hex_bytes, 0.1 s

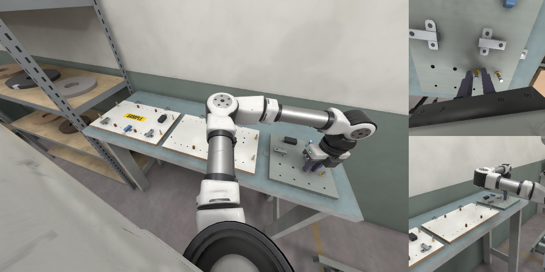R 409 473 284, 1 100 0, 100 -1 1, 20. Base. Head 28 46. Camera 493, 0 72 70, 100 0 0

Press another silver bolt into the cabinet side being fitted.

7FE7FF80C800800800D0F800800800800800
